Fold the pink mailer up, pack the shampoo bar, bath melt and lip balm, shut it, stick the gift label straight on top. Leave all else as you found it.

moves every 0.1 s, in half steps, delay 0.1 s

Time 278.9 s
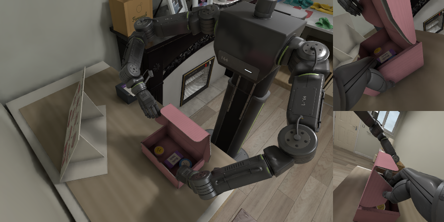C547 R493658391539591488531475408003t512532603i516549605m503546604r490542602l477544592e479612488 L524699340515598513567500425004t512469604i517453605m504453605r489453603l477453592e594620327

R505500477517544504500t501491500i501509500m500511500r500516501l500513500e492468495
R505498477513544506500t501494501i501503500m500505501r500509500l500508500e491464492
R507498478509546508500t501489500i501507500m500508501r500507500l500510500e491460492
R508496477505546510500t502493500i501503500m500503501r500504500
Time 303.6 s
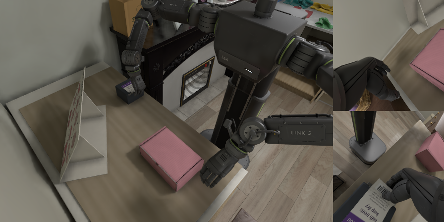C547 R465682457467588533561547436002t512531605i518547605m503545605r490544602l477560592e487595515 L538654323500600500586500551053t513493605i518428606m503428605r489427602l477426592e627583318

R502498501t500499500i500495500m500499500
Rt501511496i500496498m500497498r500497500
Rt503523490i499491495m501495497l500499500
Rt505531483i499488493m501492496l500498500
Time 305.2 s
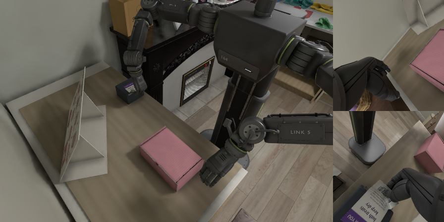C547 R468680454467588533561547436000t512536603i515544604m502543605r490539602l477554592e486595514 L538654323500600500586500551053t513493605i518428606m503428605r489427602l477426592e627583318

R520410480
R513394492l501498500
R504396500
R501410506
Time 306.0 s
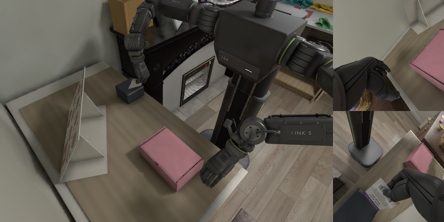C547 R471657451467588533561547436000t513536603i515544604m506543605r490539602l477550591e489592519 L538654323500600500586500551053t513493605i518428606m503428605r489427602l477426592e627583318

hold
hold
R511496479500512500500
R520494454500526500500
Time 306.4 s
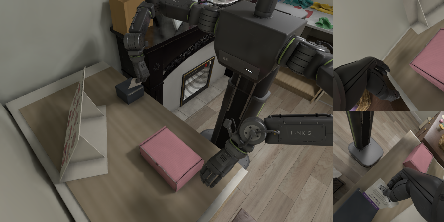C547 R471657451467588533561547436000t513536603i515544604m506543605r490539602l477550591e489592518 L538654323500600500586500551053t513493605i518428606m503428605r489427602l477426592e627583318

R532494428500538500500
R538494412500546500500
R542492406500548500500e459480423
R544492402500550500500m498490494e459478412
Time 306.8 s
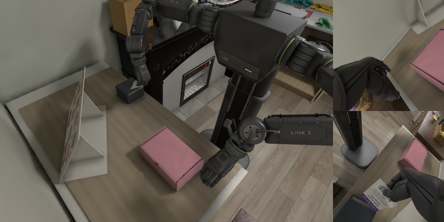C547 R475657441474588539548547426000t513536603i515544604m506543605r490539602l477550591e484590509 L538654323500600500586500551053t513493605i518428606m503428605r489427602l477426592e627583318

R546490403498552499500e464480412
R546492403498552499500e468478406
R544492402497552501500e473480406
R543492404497552501500
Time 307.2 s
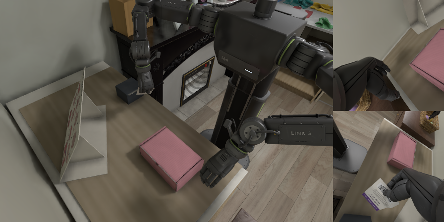C547 R482655426486588545526547416000t513536603i515544604m505542605r490539602l477550591e478587495 L538654323500600500586500551053t513493605i518428606m503428605r489427602l477426592e628584318

R543492404497552501500t502524487i501484492
R543492404498552499500
R543492404498552499500
R543492404500552500500i499486493m499489493
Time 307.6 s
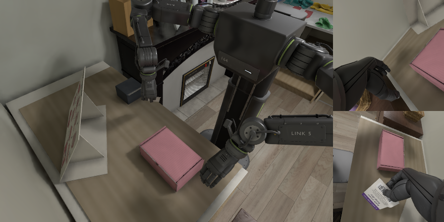C547 R489654409500588547499547412000t514536603i518544605m506543605r490539602l477550591e476585480 L538654323500600500586500551053t513493605i518428606m503428605r489427602l477426592e628584318

R545492405499552502500i498487494
R545492405497552501500e506488399
R545492405497552501500i501484492m501492496
R545492405497552501500i501482491m502493497
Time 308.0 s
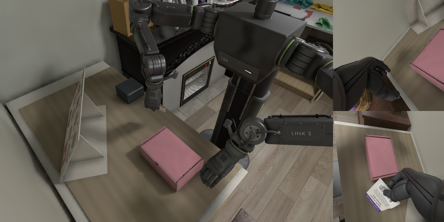C547 R495653396511588546478547415000t512537603i515545605m502541604r490539602l477550591e476583464 L538654323500600500586500551053t513493605i518428606m503428605r489427602l477426592e628584318

R544492407497552501500
R544492407497552501500t502523488i500484492m502493496
R544492407498552499500t501523488i499486493m501491494e534490400
R544494407498550499500e543478397
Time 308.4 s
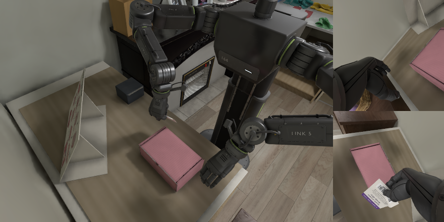C547 R502652381523588541456547424000t513536603i518544605m503543605r490539602l477550591e479583449 L538654323500600500586500551053t513493605i518428606m503428605r489427602l477426592e628584318

R543498408500550500500e548478400
R538508415499546502500i500484492m503493496e547492409
R525524435499536502500
R513538461
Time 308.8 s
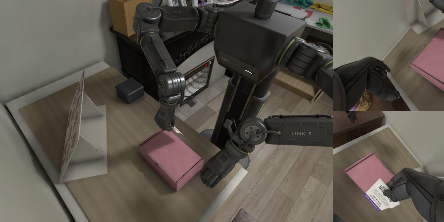C547 R509652367533588534438547438000t513537603i516544605m503543605r490539602l477550591e486581435 L538654323500600500586500551053t513493605i518428606m503428605r489427602l477426592e628584318

R504534483497510501500t501523488m500490494
hold
Ri499485492m499488493
hold
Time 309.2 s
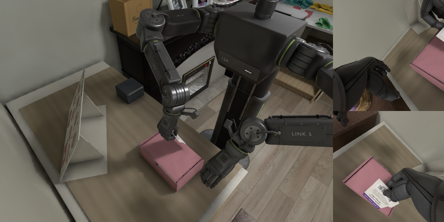C547 R510657363535588531434547442000t513536603i517544605m507543605r490539602l477550591e487583432 L538654323500600500586500551053t513493605i518428606m503428605r489427602l477426592e628584318

Ri499486493
Ri498487494m500490494
hold
Ri500484492
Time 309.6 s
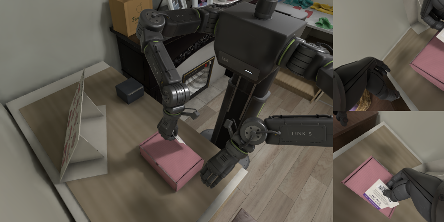C547 R510657363535588531434547442000t512536603i517544605m506543605r490539602l477550591e487583432 L538654322500600500586500551053t513493605i518428606m503428605r489427602l477426592e628584318

Ri500485493m498488493
R500498504
hold
Rt502523488i501483492m499490494
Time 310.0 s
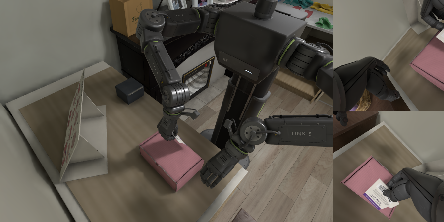C547 R510657363535588531434547442000t512536603i515544605m505542605r490539602l477550591e487583433 L538654323500600500586500551053t513493605i518428606m503428605r489427602l477426592e628584318

hold
hold
R499504502493492493500i500485492m498488492
R496508500483482486500
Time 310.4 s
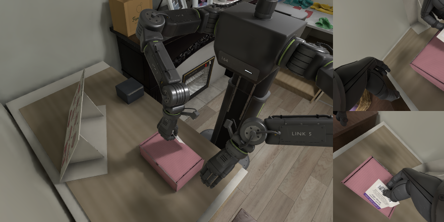C547 R509657363535589531434547441000t513536604i517543605m507542605r490539602l477550591e487583433 L538654323500600500586500551053t513493605i518428606m503428605r489427602l477426592e628584318

R491514499475474479500
R490514501474472478500i499486493m500491494
R492510502480478483500i499487493m501492495
hold
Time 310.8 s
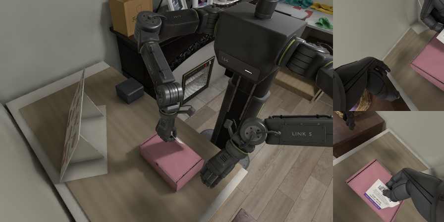C547 R509659362540588526446545429000t513536604i518544605m503542604r490539602l477550591e483588439 L538654323500600500586500551053t513493605i518428606m503428605r489427602l477426592e628584318

R499502502
Rt500524488m498487492
hold
hold
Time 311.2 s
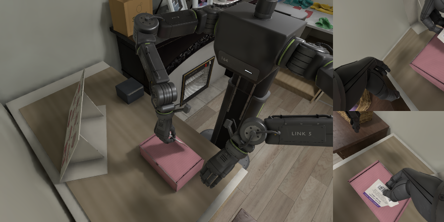C547 R508660362542588524451544425000t513536603i518544605m505543605r490539602l477550591e483590440 L538654323500600500586500551053t513493605i518428606m503428605r489427602l477426592e628584318

R501502503507510507500t501523488m500491495
R499508502513518513500
R493524496515520514500m502493496
R484540487512514510500m502495497e522512459
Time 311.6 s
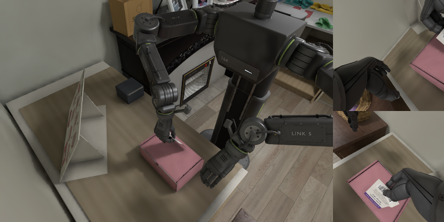C547 R508661362540588525445545429000t513536604i518544605m501542604r490539602l477550591e484589437 L538654323500600500586500551053t513493605i518428606m503428605r489427602l477426592e628584318

R475552479507512507500m502493496
R469560475504510505500t501523488m501490494
R470560476504510505500
R473556480504512505500
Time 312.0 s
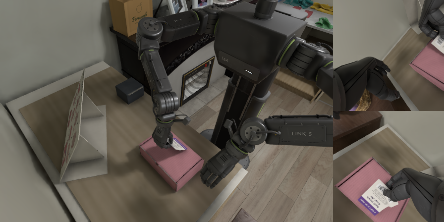C547 R504668359539588527439547436000t513536603i518544605m503543605r490539602l477550591e487593432 L538654322500600500586500551053t513493605i518428606m503428605r489427602l477426592e628584318

R478552483504512505500
R483546486504512505500
R488534492
hold
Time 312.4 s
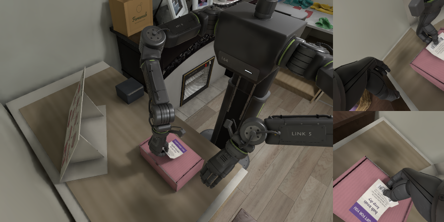C547 R501677356539588527435547441000t513536603i518544605m503543605r490539602l477550591e490598428 L538654323500600500586500551053t513493605i518428606m503428605r489427602l477426592e628584318

R497508501
hold
hold
hold
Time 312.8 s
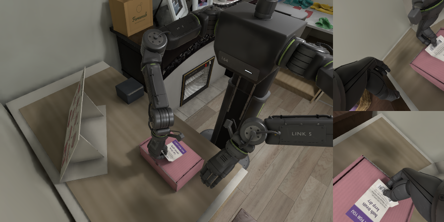C547 R500678355538588527433547442000t513536603i518544605m503543605r490539602l477550591e490599427 L538654323500600500586500551053t513493605i518428606m503428605r489427602l477426592e628584318

R503498502500488500500
R506498502500478500500
R506498502500478500500
Rt500522488m501491495
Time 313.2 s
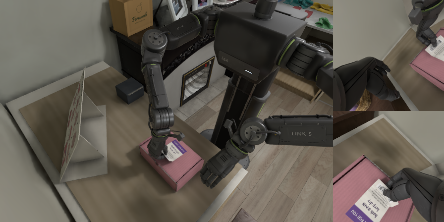C547 R501678355536588530437547438000t513536603i518544605m503543605r490539602l477550591e490600427 L538654323500600500586500551053t513493605i518428606m503428605r489427602l477426592e628584318

hold
hold
hold
Ri499485493m503492496
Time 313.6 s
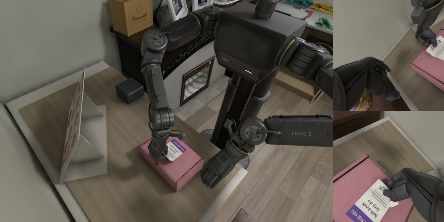C547 R501678355535588531440547435000t513536603i518544605m501543604r490539602l477550591e490600427 L538654323500600500586500551053t513493605i518428606m503428605r489427602l477426592e628584318

R501500503
R501508503
R499516502500498500500t501517492i501486493
R499516502t500506498i502495498m499497498
